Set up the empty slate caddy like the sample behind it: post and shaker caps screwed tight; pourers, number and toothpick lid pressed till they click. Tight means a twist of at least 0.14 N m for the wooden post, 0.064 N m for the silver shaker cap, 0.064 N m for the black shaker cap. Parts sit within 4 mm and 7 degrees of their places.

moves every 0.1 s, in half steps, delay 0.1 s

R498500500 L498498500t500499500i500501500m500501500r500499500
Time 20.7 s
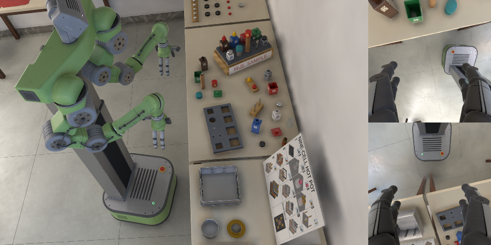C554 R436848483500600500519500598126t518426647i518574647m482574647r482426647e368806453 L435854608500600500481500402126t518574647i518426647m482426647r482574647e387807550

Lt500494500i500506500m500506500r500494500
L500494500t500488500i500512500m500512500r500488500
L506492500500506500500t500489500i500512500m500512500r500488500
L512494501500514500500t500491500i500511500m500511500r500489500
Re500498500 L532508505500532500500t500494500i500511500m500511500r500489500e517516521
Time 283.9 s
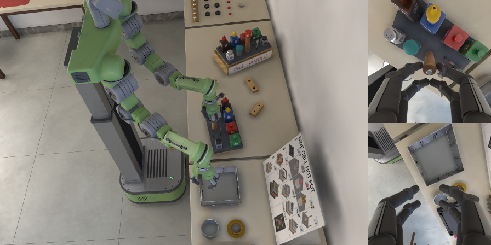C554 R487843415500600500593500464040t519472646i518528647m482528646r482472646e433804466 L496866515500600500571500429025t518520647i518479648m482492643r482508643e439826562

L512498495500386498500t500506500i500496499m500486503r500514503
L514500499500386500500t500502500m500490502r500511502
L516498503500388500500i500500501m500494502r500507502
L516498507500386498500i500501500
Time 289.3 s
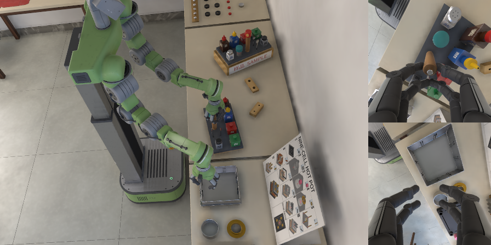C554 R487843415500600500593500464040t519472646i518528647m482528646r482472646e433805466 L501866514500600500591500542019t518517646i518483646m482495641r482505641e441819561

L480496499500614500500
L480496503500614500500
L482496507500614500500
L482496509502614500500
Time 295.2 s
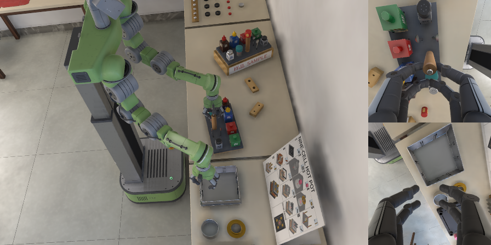C554 R487843415500600500593500464040t519472646i518528647m482528646r482472646e434805466 L500866522500600501402500518019t519517646i518483646m482495641r482505641e437811567

L512496495498614500500
L510496490500614500500
L509496488500614500500
L505496486500614500500
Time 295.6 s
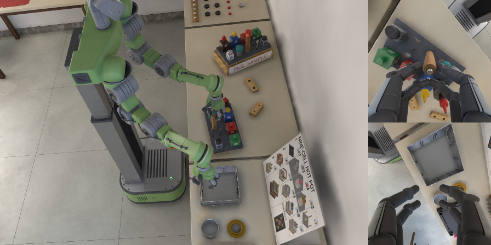C554 R487843415500600500593500464040t519472646i518528647m482528646r482472646e433804466 L503866520500600501448499585019t519517646i518482646m482495641r482505641e440814565

L501496484498614500500
L497496486498612500500
L495496486500614500500
L491496486500614500500
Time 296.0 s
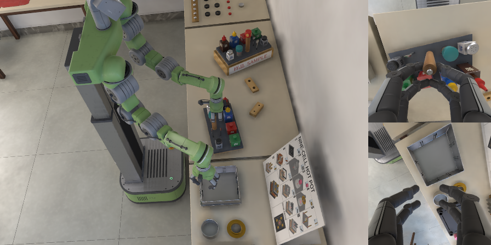C554 R487843415500600500593500464040t519472646i518528647m482528646r482472646e433804466 L503866517500600500519500598019t519517646i518482646m482495641r482505641e441816563

L487496487500614500500
L484496489500614500500
L482496493500612500500
L480496497500614500500
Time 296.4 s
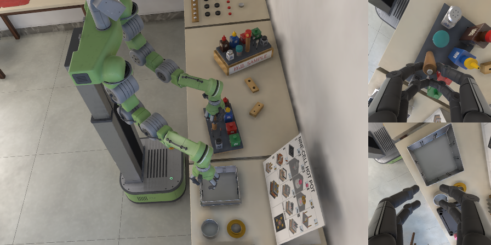C554 R487843415500600500593500464040t519472646i518528647m482528646r482472646e433804466 L501866514500600500586500552019t519517646i518483646m482495641r482505641e441819561

L480496501502614500500
L480496503502614500500
L480496507500614500500
L481496511500614500500
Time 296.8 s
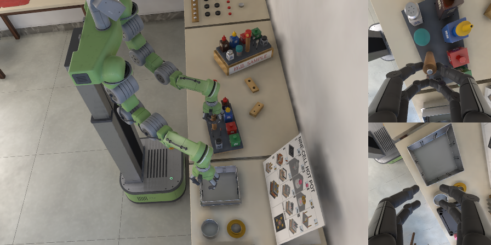C554 R487843415500600500593500464040t519472646i518528647m482528646r482472646e433804466 L497866513500600500595500470019t519517646i518482646m482495641r482505641e439823561

L483496515500614500500
L487496513502588500500
L494496508502542500500
L498496504500510500500
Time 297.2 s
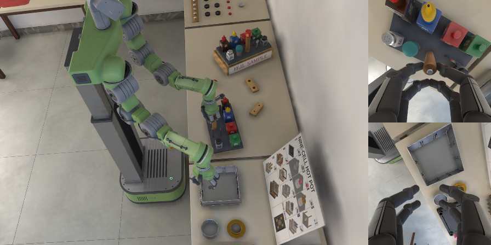C554 R487843415500600500593500464040t519472646i518528647m482528646r482472646e433804466 L495866515500600500553500415019t519517646i518483646m482495641r482505641e438826563

hold
hold
Lt500484494i500523490m500514493r500486493
Lt500499500i500501500m500501500r500499500
L498496502500498500500t500501500i500499500m500499500r500501500
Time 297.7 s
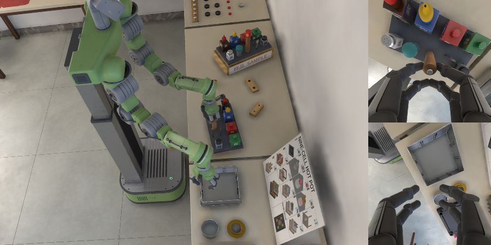C554 R487843415500600500593500464040t519472646i518528647m482528646r482472646e433804466 L495866516500600500552500415020t519518646i518482646m482494642r482505642e438826563

L498498502500490500500t500501500i500499500r500501500
L502498498500454500500t500501499i500499499m500499499r500501499
L508500492500414500500t500502499i500498499m500498499r500502499
L512498493500392498500t500506499i500495500m500489502r500511502
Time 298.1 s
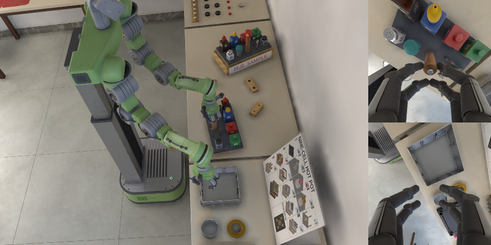C554 R487843415500600500593500464040t519472646i518528647m482528646r482472646e433804466 L495866515500600500571500429025t519521646i518480646m482492642r482507642e438825562

Re502498498 L512498495500386498500t500506500i500495500m500487504r500514504e510484492
L512498499500386500500t500503500m500487504r500514504e510484492
L514500503500386500500t500500501m500491503e514484497
L516498505500386500500r500505502
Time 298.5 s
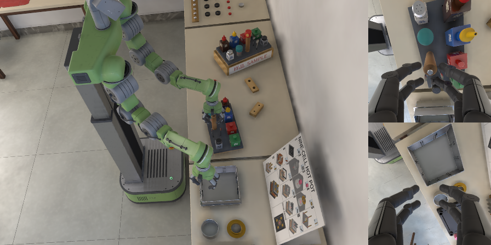C554 R487843415500600500593500464040t519472646i518528647m482528646r482472646e433804466 L499866514500600500600500505035t519526646i518475646m482479645r482521645e440822561

L514500509500386500500m500497501r500503501
L511498513500386498500
L509498516500386498500
L505498518500386500500
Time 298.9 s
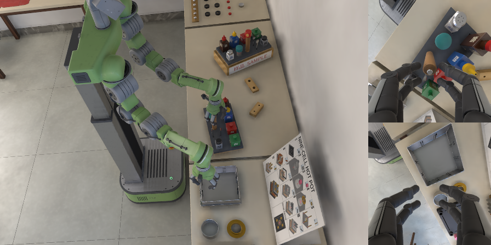C554 R487843415500600500593500464040t519472646i518528647m482528646r482472646e433804466 L502866516500600501554500584035t519525647i518475646m482476646r482525647e442816562

L503498518500388500500
L499498518500386498500
L495498520500386498500
L491498518500388500500e491494512
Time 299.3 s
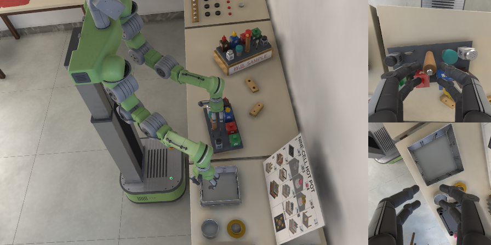C554 R487843415500600500593500464040t519472646i518528647m482528646r482472646e433804466 L503866519500600501484500599035t519525647i518475646m482476647r482525647e441814563

L489498516498386500500
L487498513500386500500
L483498513500386500500
L482498509500388500500
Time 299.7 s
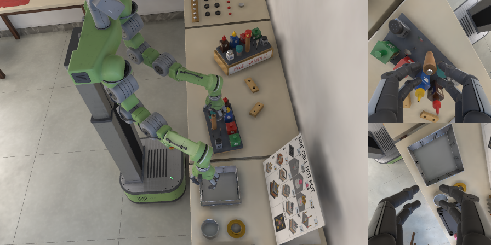C554 R487843415500600500593500464040t519472646i518528647m482528646r482472646e433804466 L501866522500600500415500553035t519525647i518475646m482476647r482525647e439812566

L482500505500388500500
L482498501500386500500
L480498499500386500500e488490501
L482498495500388498500e490494500
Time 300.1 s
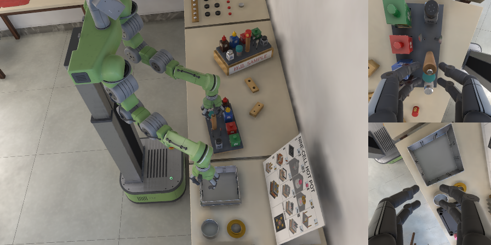C554 R487843415500600500593500464040t519472646i518528647m482528646r482472646e433804466 L497866522500600500404500472035t519525647i518475646m482476647r482525647e435808568

Re504506498 L484500491500394500500e494498496
L490498496500432500500e500500496
L496498500500474500500
hold
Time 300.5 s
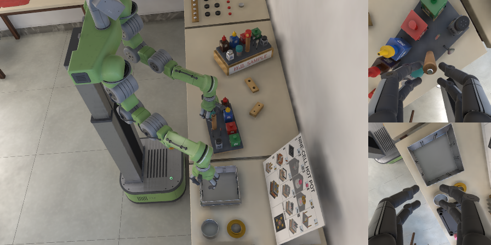C554 R487843415500600500593500464040t519472646i518528647m482528646r482472646e434805466 L495866521500600500438500422035t519525647i518475646m482476647r482525647e434807568

L498500502
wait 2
Lt500494500i500505500m500505500r500494500
Lt500489500i500510500m500511500r500489500
Lt500488500i500511500m500512500r500488500
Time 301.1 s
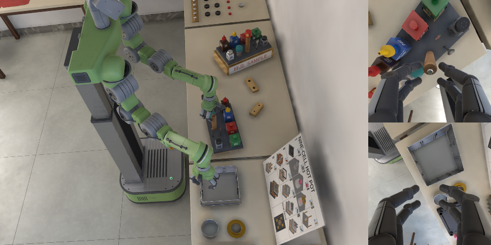C554 R487843415500600500593500464040t519472646i518528647m482528646r482472646e434805466 L495866521500600500438500422030t519522647i518477646m482478647r482522647e434807568

Lt500499500i500509500m500505500r500495500
Lt500497499i500502500
Lt500486494i500518493m500515493r500485493
Lt500474487i500532483m500530483r500470483
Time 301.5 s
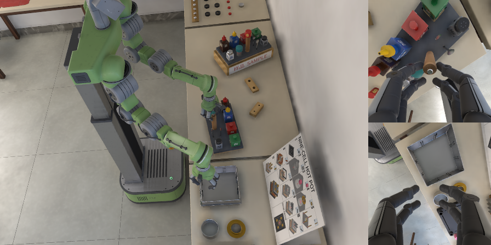C554 R487843415500600500593500464040t519472646i518528647m482528646r482472646e434805466 L495866521500600500437500422023t519519648i518481647m482485647r482514647e434807568

Lt500467482i500541474m500537476r500463476
L500498504500526500500m500529481r500471481
L506498510500570500500i500541475
L512498511500602500500r500472481
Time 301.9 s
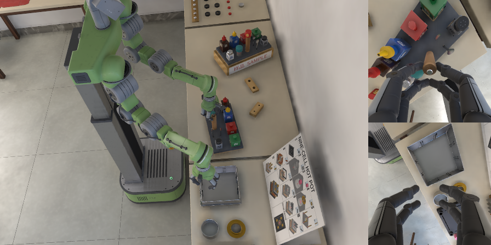C554 R487843415500600500593500464040t519472646i518528647m482528646r482472646e434805466 L495866521500600500432500427019t519517646i518482646m482495642r482505642e434808568

L514496509500612500500
L516498505500614500500
L516498503500614500500
L514498499498614500500
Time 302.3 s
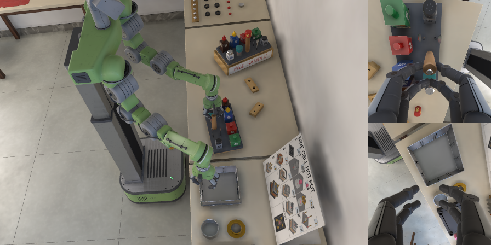C554 R487843415500600500593500464040t519472646i518528647m482528646r482472646e434805466 L499866522500600501400500497019t519517646i518482646m482495642r482505642e436810567

L514498495498614500500
L512498491500614500500
L509496488500614500500
L505496486500614500500
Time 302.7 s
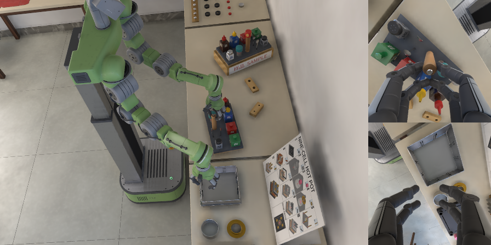C554 R487843415500600500593500464040t519472646i518528647m482528646r482472646e434805466 L502866521500600500439500579019t519517646i518482646m482495642r482505642e440813565

L503498484500614500500
L499498484500614500500
L495496484500614500500
L491498486500614500500
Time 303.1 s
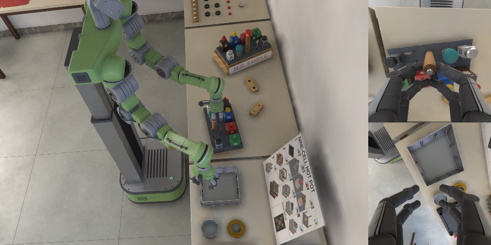C554 R487843415500600500593500464040t519472646i518528647m482528646r482472646e433805466 L503866518500600501508499600019t519517646i518482646m482495642r482505642e441815563

L487498487500614500500
L484498489500614500500
L482498493500614502500
L480496497500614502500
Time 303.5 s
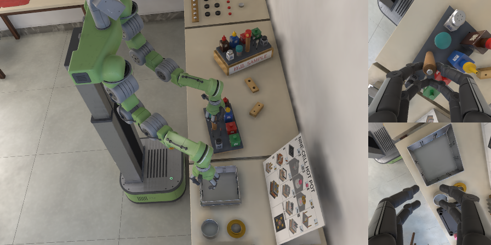C554 R487843415500600500593500464040t519472646i518528647m482528646r482472646e433805466 L501866514500600500580499560019t519517646i518482646m482495642r482505642e441818561

L480498499500614500500
L480498503500614500500
L480496507500612500500
L481498511500612500500
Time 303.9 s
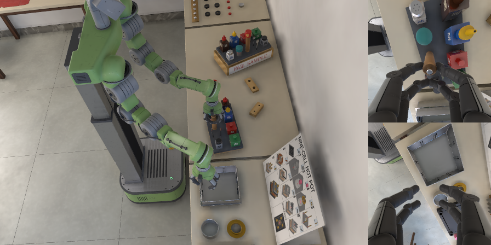C554 R487843415500600500593500464040t519472646i518528647m482528646r482472646e433805466 L497866514500600500595500470019t519517646i518482646m482495642r482505642e439822562

L483498513500614500500
L487496513500590500500
L494496508500544500500
hold
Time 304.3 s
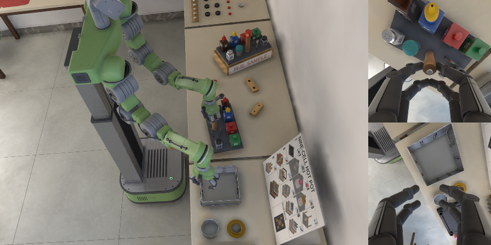C554 R487843415500600500593500464040t519472646i518528647m482528646r482472646e433805466 L495866515500600500556500417019t519517647i518482646m482495642r482505642e437825563

Lt499469484i501541474m500528481
hold
hold
hold
